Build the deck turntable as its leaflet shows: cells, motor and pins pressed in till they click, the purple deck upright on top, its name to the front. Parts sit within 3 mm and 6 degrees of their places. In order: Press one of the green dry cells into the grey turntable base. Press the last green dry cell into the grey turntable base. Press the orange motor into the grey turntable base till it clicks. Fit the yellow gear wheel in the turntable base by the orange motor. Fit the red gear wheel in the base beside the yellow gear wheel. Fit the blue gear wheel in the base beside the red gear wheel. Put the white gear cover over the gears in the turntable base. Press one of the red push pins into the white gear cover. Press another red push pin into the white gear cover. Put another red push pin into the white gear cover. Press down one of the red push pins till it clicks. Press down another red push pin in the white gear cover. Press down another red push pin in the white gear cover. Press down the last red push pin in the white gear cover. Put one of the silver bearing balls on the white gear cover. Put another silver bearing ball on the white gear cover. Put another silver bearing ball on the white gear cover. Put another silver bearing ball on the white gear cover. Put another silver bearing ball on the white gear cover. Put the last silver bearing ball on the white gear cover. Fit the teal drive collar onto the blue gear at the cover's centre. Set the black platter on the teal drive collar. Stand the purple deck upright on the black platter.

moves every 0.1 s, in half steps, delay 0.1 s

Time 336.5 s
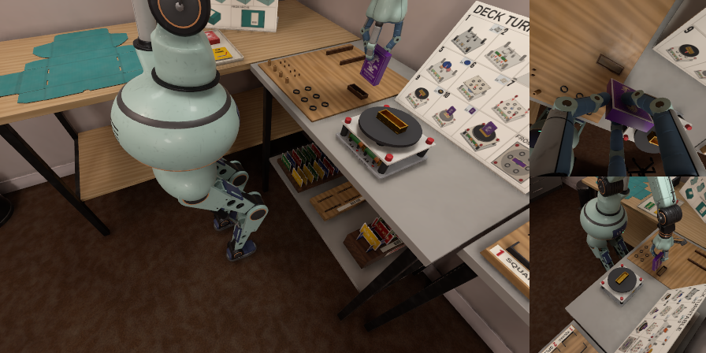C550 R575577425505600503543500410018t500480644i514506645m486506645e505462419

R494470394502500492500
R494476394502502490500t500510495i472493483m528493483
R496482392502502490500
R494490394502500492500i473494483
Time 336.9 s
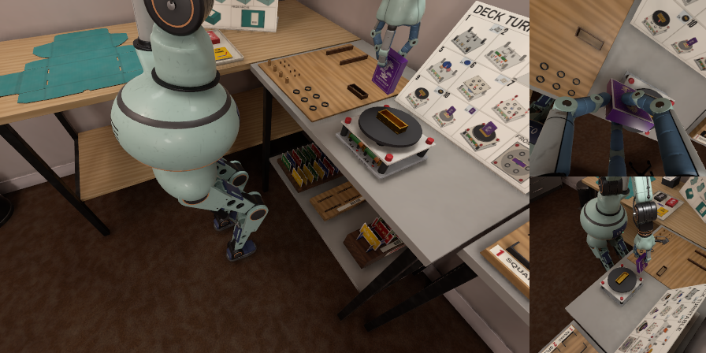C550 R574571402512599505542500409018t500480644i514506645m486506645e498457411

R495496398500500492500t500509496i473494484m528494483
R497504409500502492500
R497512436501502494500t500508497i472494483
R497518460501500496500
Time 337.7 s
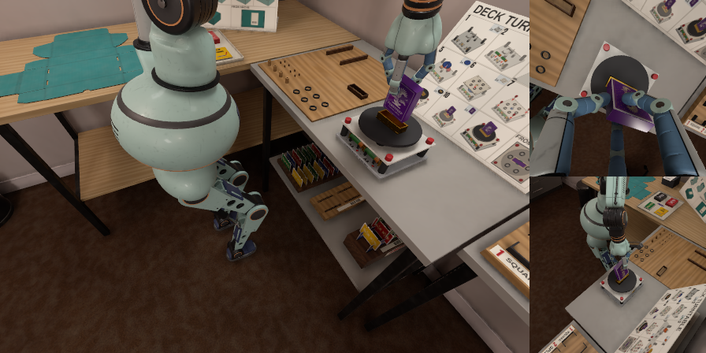C550 R573573378519598508542499409019t500480644i514507645m486507645e499457402

R500502500t500506497
R502510500i472495483m529495482
R502516500498500501500
R503512497i471495483
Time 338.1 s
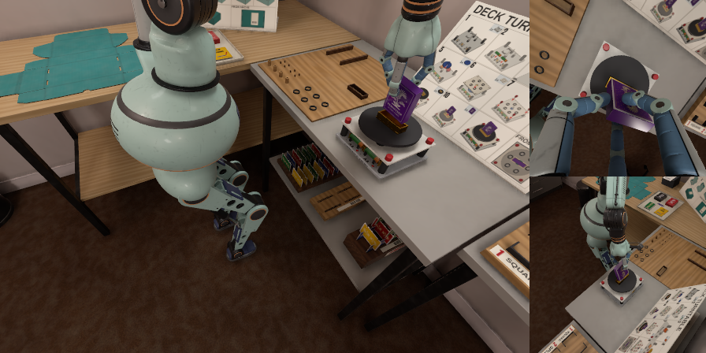C550 R573574378519598507542499409019t500480644i514507645m486507645e499458401

R504504493498500500500t500505498
R498504500491500494500
R494506509485502492500m530495482
R490504508489502495500t500504499
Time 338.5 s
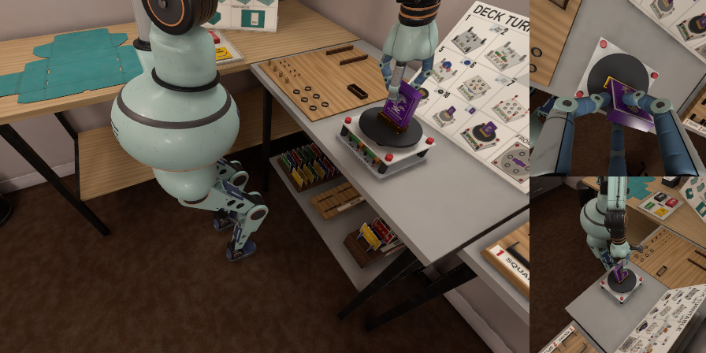C550 R573576377521598502542493409019t500480644i514508645m486507646e500458402

R489502502
R499502504496500509500
R512506509491500521500t500504498
R520512513488500526500
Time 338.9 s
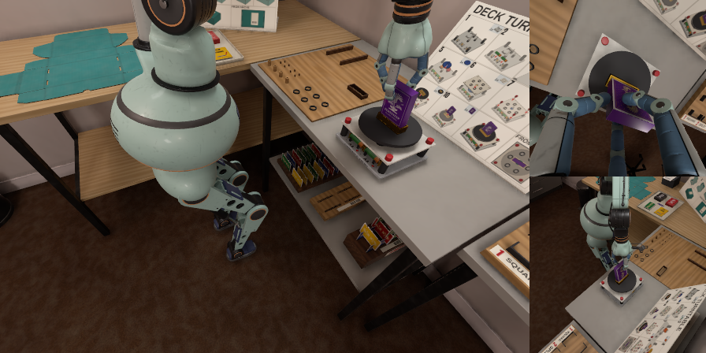C550 R572577379517598497542490410019t500480644i514508645m486507646e499457404

R520514511488500524500
R513510505492500515500
R505506503497502503500i471495482
hold
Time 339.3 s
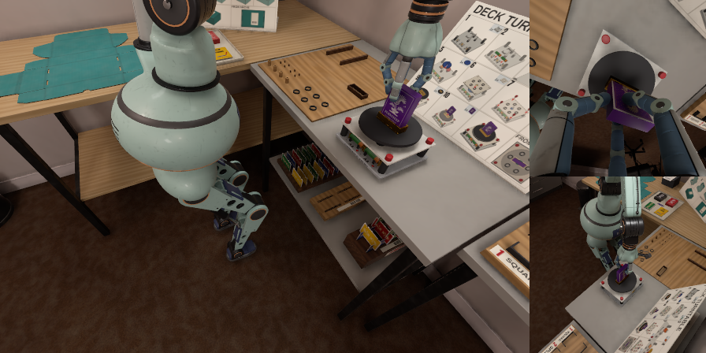C550 R575580380503599490543490410019t500480644i514508645m486507646e507462404

hold
hold
hold
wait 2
R500502500
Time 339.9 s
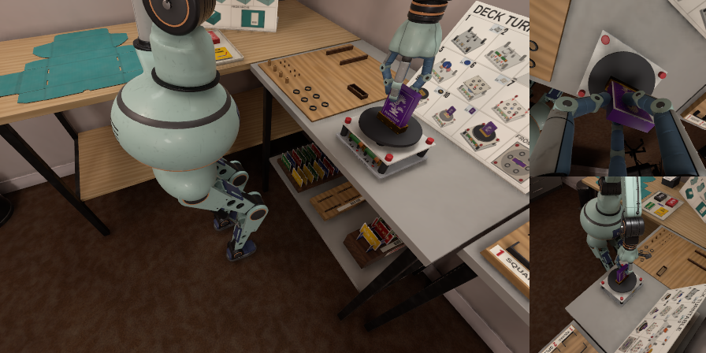C550 R575580380504599490542489410019t500480644i514508645m486507646e508462405

hold
hold
Rt500503499i478492487m522492487
Rt500501500i492499497m509499497
Rt500499500i501501500m499501500
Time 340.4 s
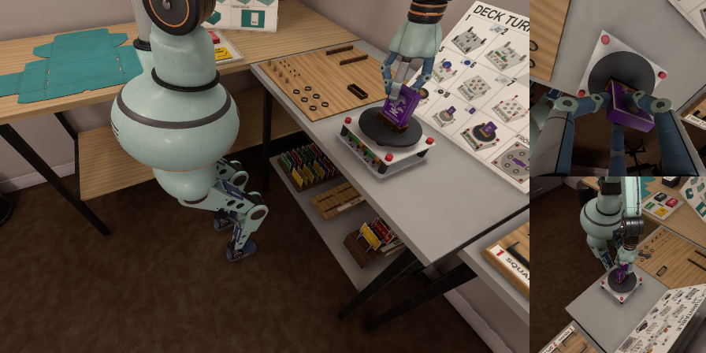C550 R575580380504599490542489410019t500480644i514507645m486507646e508462405

Rt500497500i502502500m498502500
Rt500495500i503503500m496503500
Rt500483501i517511500m482511500
Rt500487502i517511501m482512500
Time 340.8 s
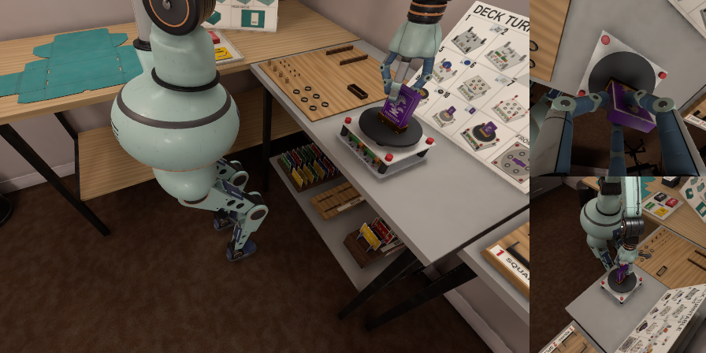C550 R575580380504599490542489410026t500477644i517509646m483509646e508463405

Rt500491501i512507500m488508500
Rt500497501i504503500m496503500
hold
R500498500
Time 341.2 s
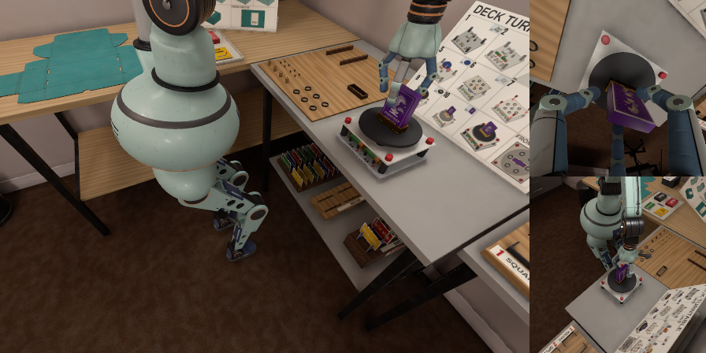C550 R575580380504599490542489410060t500463646i533519646m467519646e508463405

R500484500
R500466500
R500444500
R500428500
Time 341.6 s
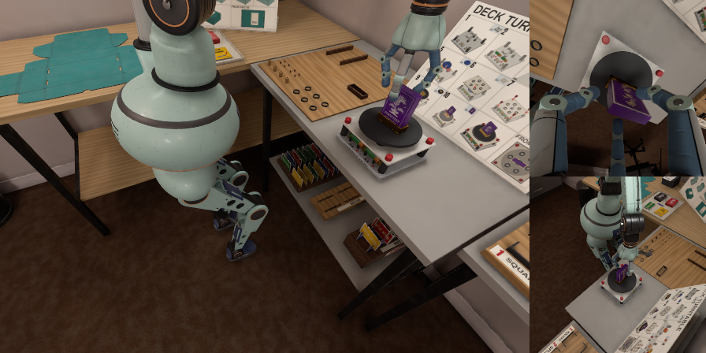C550 R575575380504599490542489410060t500462646i532519646m467519646e506461405

R500424500
R500430500
R500448500
R500468500
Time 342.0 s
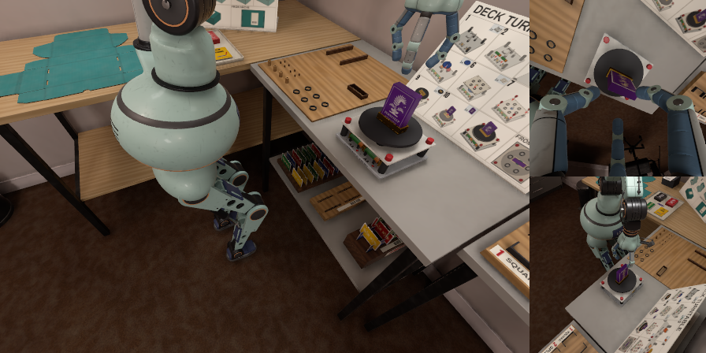C550 R575559380504599490542489410060t500463646i532519646m467519646e498457406

R500486500
hold
hold
hold
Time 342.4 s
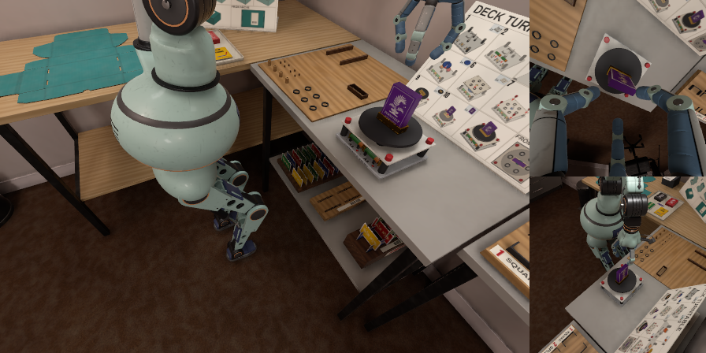C550 R575556380504599490542489410060t500463646i532519646m467519646e497456407

hold
hold
hold
hold
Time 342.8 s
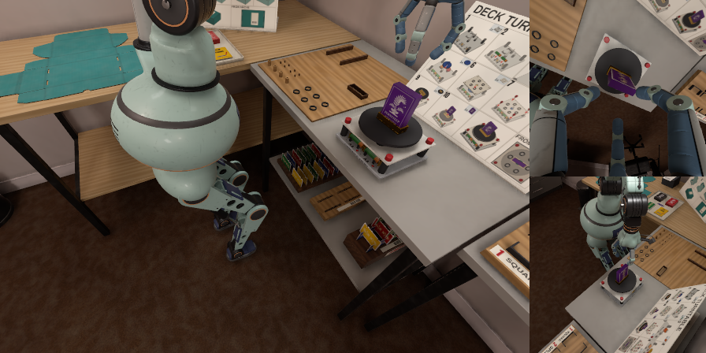C550 R575556380504599490542489410060t500463646i532519646m467519646e497456407

hold
hold
hold
hold
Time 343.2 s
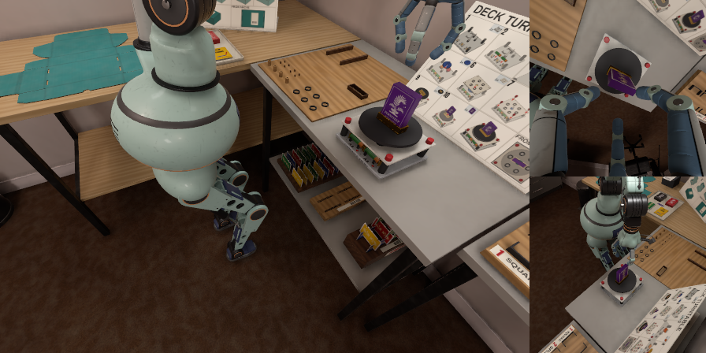C550 R575556380504599490542489410060t500463646i532519646m467519646e497456407

done
